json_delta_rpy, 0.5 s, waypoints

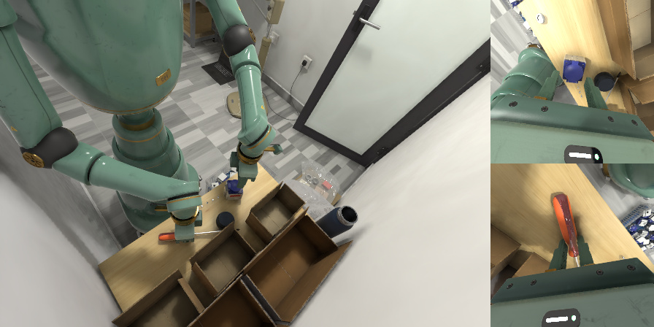R 383 -257 767, 8 -12 -99, -56 82 -14, 21. L 444 -47 860, -1 0 -100, 49 -87 0, 49. Base. Camera 504 -407 1461, -9 57 -82, 88 43 20

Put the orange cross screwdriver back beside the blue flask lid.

{"right": {"position": {"x": 0.0, "y": 0.0, "z": -2.0}, "rotation": {"roll": 0.7, "pitch": -0.2, "yaw": 0.1}, "grip": 0.00}, "left": {"position": {"x": -2.8, "y": -8.0, "z": -20.0}, "rotation": {"roll": -0.4, "pitch": -0.3, "yaw": 5.0}}, "base": {"forward": 0.3, "left": -0.2, "turn_left": 0.0}}
